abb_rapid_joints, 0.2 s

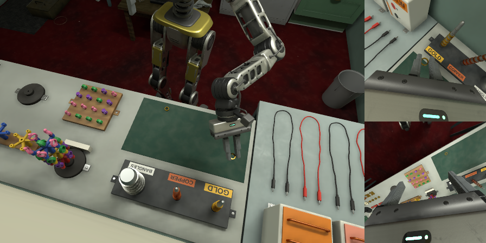R joints 128 4 -96 73 -53 98 -111, 402 35 401, 0 0 -100, 0 100 0, 110. L joints 26 54 -18 95 20 -81 -122, 525 511 138, 49 51 -71, 72 -70 -1, 19. Torso joints 466. Base. Camera 799 484 759, -42 -24 -88, -51 86 1
T_ROB_R: MoveAbsJ [127.9,4.3,-96.4,73.2,-52.9,97.9,-110.7], vmax, fine, tool0;
T_ROB_R: g_MoveTo 110.0;
T_ROB_L: MoveAbsJ [26.3,54.3,-17.6,95.0,20.1,-80.8,-121.6], vmax, fine, tool0;
T_ROB_L: g_MoveTo 18.9;
Set_torso [465.8];
Set_base [0.0,0.0,0.0];

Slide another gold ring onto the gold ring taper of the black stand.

T_ROB_L: MoveAbsJ [38.0,50.5,-21.4,82.9,22.1,-75.9,-131.4], vmax, fine, tool0;
T_ROB_L: g_MoveTo 0.0;
Set_base [0.1,0.0,0.0];
